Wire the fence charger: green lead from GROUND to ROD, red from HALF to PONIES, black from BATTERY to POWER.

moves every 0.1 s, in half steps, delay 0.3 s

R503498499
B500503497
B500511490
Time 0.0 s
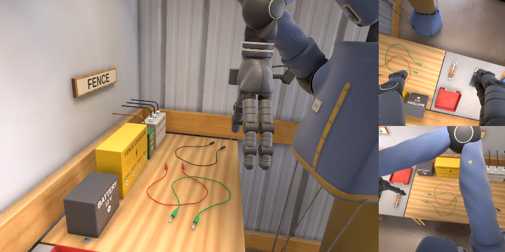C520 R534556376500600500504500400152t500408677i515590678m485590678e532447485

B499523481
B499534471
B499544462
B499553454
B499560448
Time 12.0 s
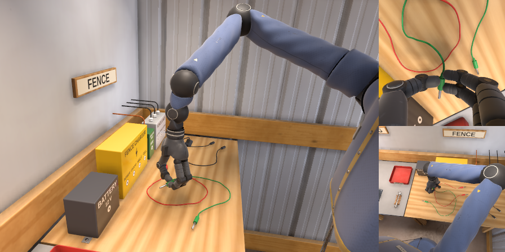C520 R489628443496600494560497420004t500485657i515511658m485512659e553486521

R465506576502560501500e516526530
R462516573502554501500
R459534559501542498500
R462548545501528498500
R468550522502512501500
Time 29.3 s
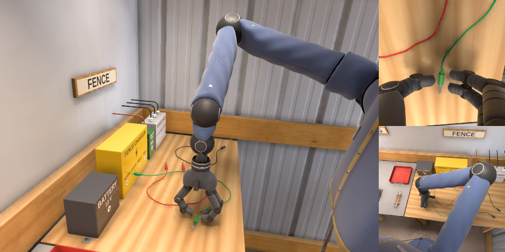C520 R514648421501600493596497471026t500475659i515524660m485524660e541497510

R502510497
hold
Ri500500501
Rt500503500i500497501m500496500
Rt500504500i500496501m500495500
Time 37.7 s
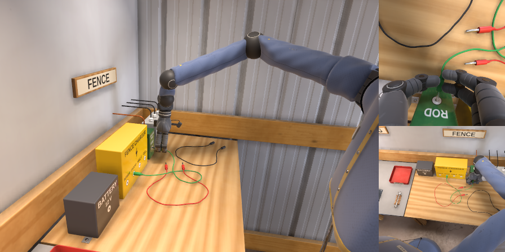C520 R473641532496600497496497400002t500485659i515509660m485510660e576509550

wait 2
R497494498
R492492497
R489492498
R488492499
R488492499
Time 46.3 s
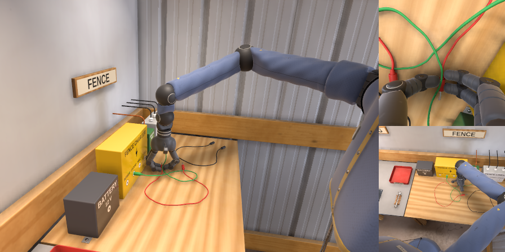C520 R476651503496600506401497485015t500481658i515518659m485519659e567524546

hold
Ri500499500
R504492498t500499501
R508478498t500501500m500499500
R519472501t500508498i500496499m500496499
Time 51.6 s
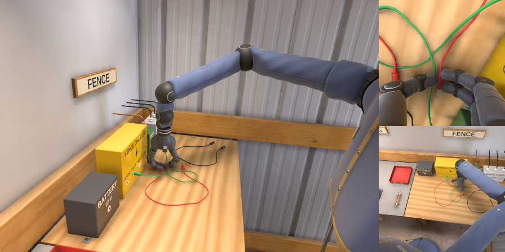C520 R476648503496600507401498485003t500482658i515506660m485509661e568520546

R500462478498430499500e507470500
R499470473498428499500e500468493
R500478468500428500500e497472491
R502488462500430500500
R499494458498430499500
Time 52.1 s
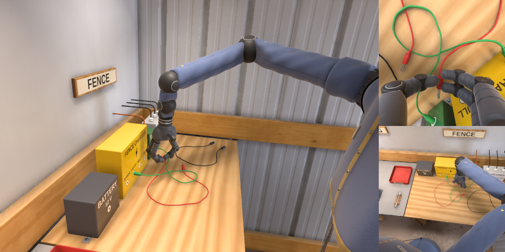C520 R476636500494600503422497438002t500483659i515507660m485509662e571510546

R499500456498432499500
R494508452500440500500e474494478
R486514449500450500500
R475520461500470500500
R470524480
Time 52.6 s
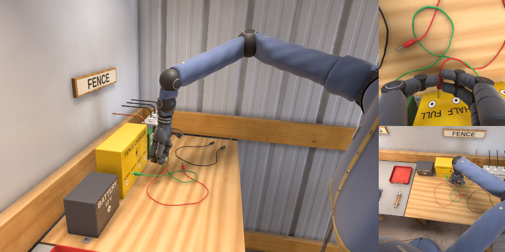C520 R476635490493600498474497404002t500483659i515507660m485509662e567506543

R478516493
R491504499
R498496499
hold
hold
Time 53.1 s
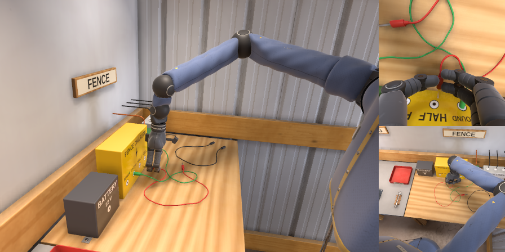C520 R470640484494600497491497400002t500483659i515507660m485509662e561509538

hold
hold
R495498504501500498500
R488496507502500497500
R484496509
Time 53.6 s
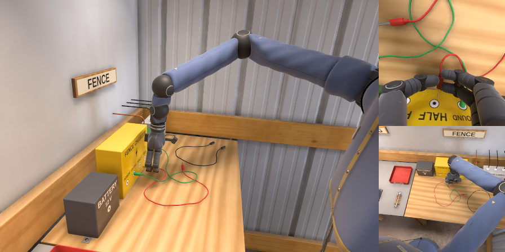C520 R470640484494600497491497400002t500483659i515507660m485509662e561509538

R484496506501502498500
R485496504
R486496500
R491496499
Ri500478486m500476485
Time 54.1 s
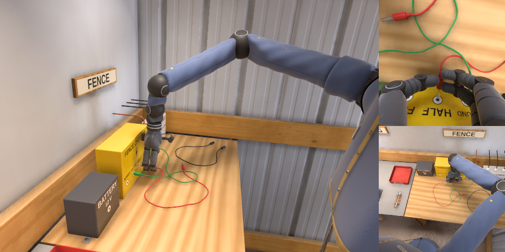C520 R466640486496600498490497401002t500483659i515507660m485509662e558509535

R499498497
hold
Rt500527481i500478485m500475484
hold
hold
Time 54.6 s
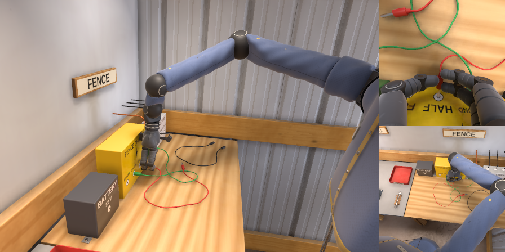C520 R465640486496600498490498401002t500482660i515506662m485509662e557509535

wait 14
R499496497
R495496497
R491496499
R489496498
R488496499
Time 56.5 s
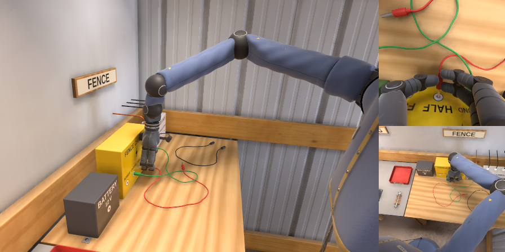C520 R464640486496600498490498401002t500482660i515506662m485508662e557509534

R486496500
R484496499
R483496500
R483496500e489496488
R482498502e489496488
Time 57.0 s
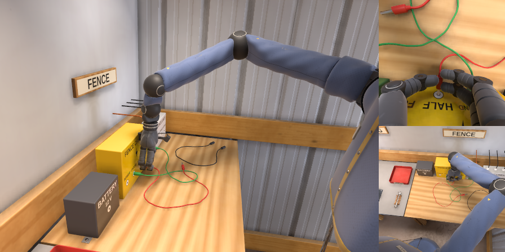C520 R463640486496600498490498401002t500482660i515506662m485508662e556510533

R477496501501498503500e491502492
R474496502e493508495
R472496502501498506500
R474498502
R479496503
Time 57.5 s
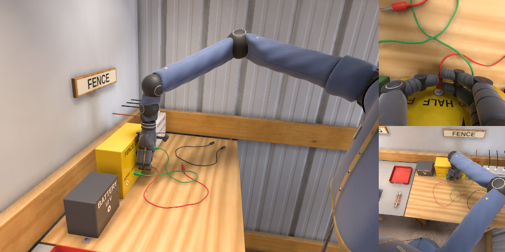C520 R461639487496600498490498401002t500482660i515506662m485508663e554509531

R476496503
R473496504
R499498497500500500500
R501498498
R500498500501498496500
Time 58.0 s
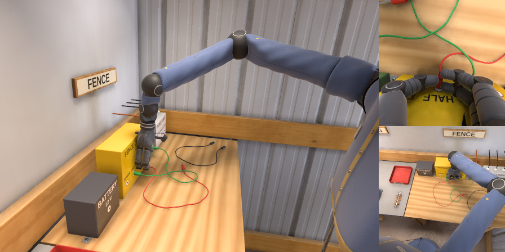C520 R459639487493600498490498401002t500482660i515506662m485508663e555510532

hold
hold
hold
hold
R494496501
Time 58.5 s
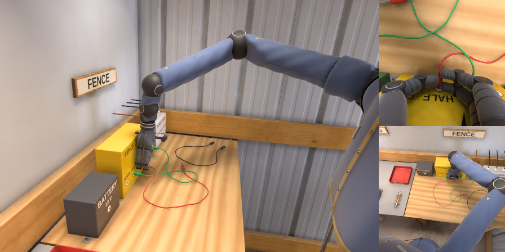C520 R459639487493600498490498401002t500482660i515506662m485508663e555509533

R492496502
R486494503
R483494503
R478496504
R475496505
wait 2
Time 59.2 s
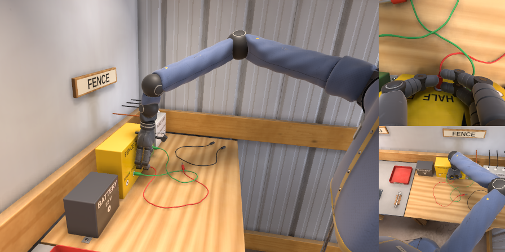C520 R459639487493600498490498401002t500482660i515506662m485508663e555510532

R481494504499498497500t500526482i500480486m500477484
R483494503t500515490i500493492m500491490
R487494501t500500496i500510497m500508496
R493494500t500493499i500517499m500515498
R499492494t500491500i500517500m500515498
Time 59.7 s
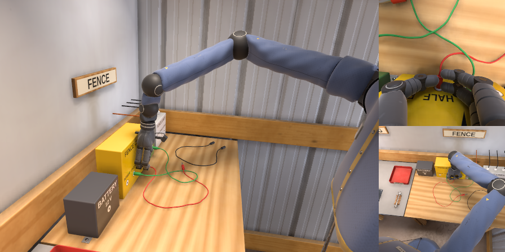C520 R459639487493600498490497401002t500482660i515506661m485508663e555510532

R503490492t500492501i500510501m500515500
R505492493t500497500m500512501
Ri500500501m500508501
Rt500501500
Ri500499500m500498501
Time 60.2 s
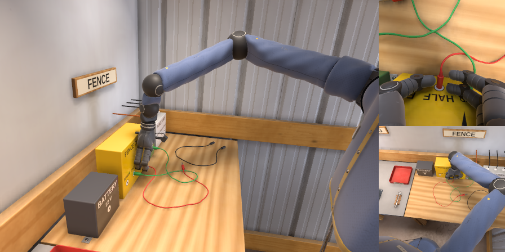C520 R459639487492600498491498400027t500474659i515524660m485524659e556510533

Rt500503500i500497500
R504498498t500502500i500498500m500496500
R506502499499502497500m500495500
R507504500t500500499i500498499m500498499
R509504501501504498500t500506497i500493497m500494498
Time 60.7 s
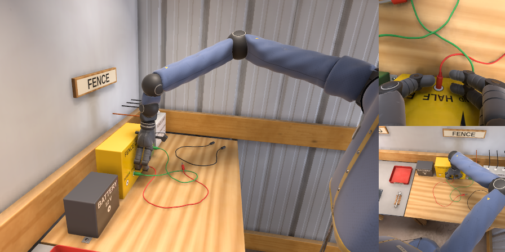C520 R459639487493600498491498400026t500476659i515523660m485527660e556509533

R510504500t500501499i500498499m500498499
R508504498500502500500t500506498i500495498m500494498
Rt500497502i500504501m500500501
Ri500504502
Rt500501502i500498502m500498502
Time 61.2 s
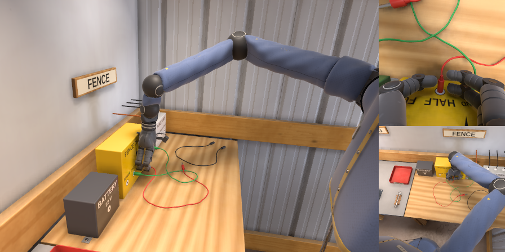C520 R461641487494600499488498401017t500479657i515518659m485521659e556511534

Rt500505501i500496501m500496501
Ri500495500m500495500
Rt500504500i500495500m500495500
Rt500499500i500495500m500495500
Ri500495500m500499500
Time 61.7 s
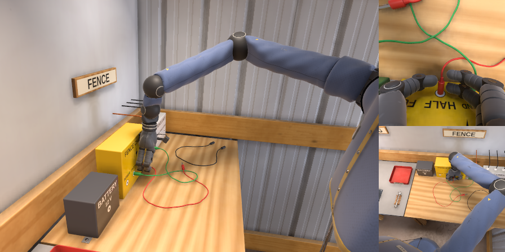C520 R461641487494600498488498401013t500482659i515517660m485518660e556511534

Ri500495500m500501500
Ri500495500
Rt500509495i500494496m500492496
Rt500519489i500488492m500484492
Rt500521487i500485490m500481490
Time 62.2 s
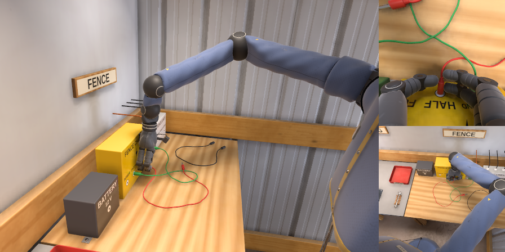C520 R461641487494600498488498401009t500481659i515510660m485516661e556511534

Rt500519488
Rt500519488i500486491m500481490
Rt500520487m500480489
Ri500486491
hold
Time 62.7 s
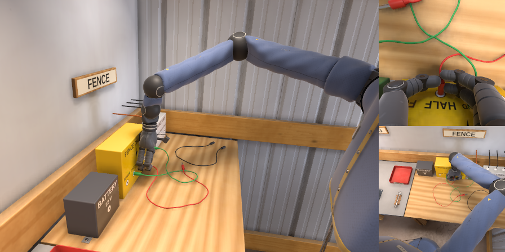C520 R461641488494600498488497401000t500487657i515505658m485514660e556511534

R497496498t500522485i500484489m500478488
R492494497
R489494498m500477488
R487494498
R484496499
R481496499
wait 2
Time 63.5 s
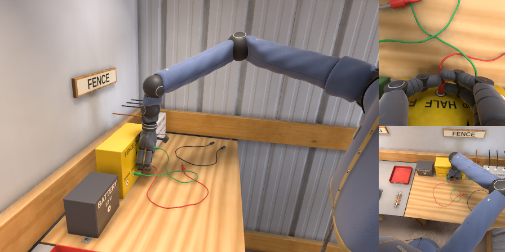C520 R461641488494600498488497401000t500487657i515505658m485514661e556511534

R484496499i500484489e491494489
R488494499t500514490i500492493m500484491e491494489
R491494499t500500498i500506499m500498496e493500493
R494494498t500489501i500517501m500508499
R498494496t500488502i500517502m500510500
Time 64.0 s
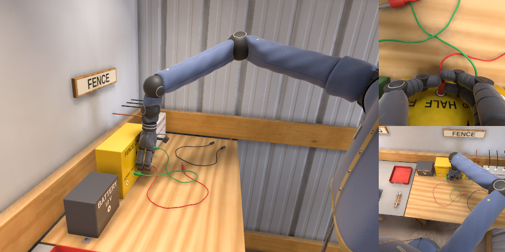C520 R461641488494600498488497401000t500487657i515506659m485514661e556510533

R508496496t500489502i500514502m500510501
Rt500496501i500505501m500504501
hold
Rt500501500i500499500m500499500
hold
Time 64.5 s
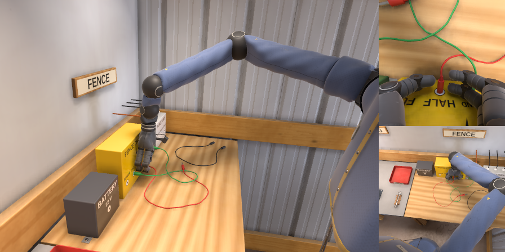C520 R461641487494600498488498401028t500474659i515525660m485524660e556510534

hold
hold
hold
hold
hold
R505482496
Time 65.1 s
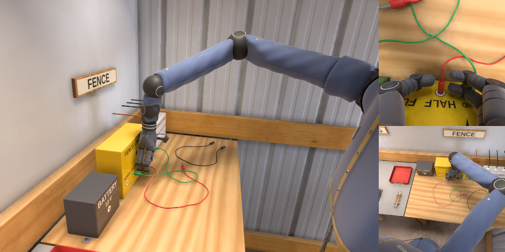C520 R461641487494600498488498401026t500475659i515524660m485524660e556510534

R511464498
R525446502500502500500
R540438508500508500500
R558448515500526500500e547476534
R566462523500544500500e554486542
R570482528500558500500e553502543
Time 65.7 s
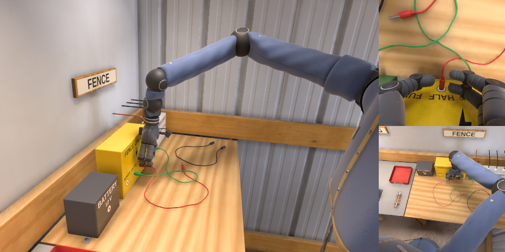C520 R466631489494600498486498401026t500475659i515524660m485524660e562505537

R566490531500564500500
R562496530498566499500
R560498529499566497500
R561504527501568498500e539514529
R560510526501566498500e539516529
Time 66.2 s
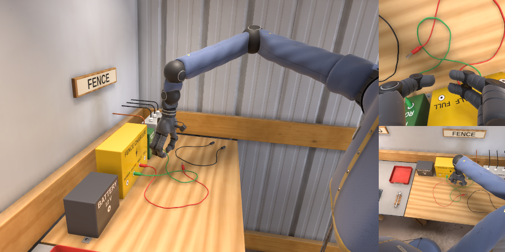C520 R482626496493600502440497420026t500475659i515524660m485524660e576504549

R555526526500566500500e534528528
R549542524500562500500e526540525
R536558515500552500500e510544514
R519562508501538498500
R509558501501520498500
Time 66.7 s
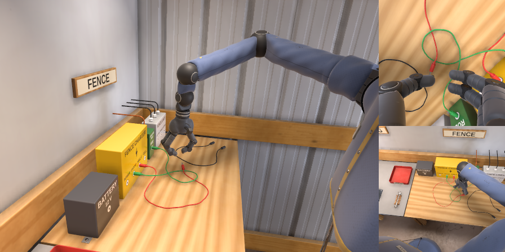C520 R497632504495600505406497467026t500475659i515524660m485524660e586510556

R503546499
R502526497
R502506497
hold
hold
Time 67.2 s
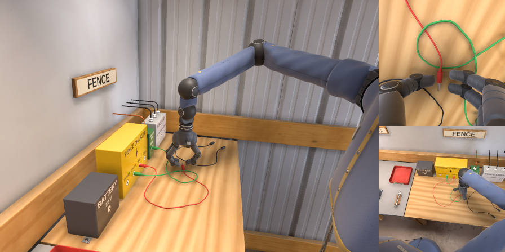C520 R500646506497600506401498484026t500475659i515524660m485524660e585518557

hold
R502506501
R504514505
R505520506501498503500
R505520503
R504516501
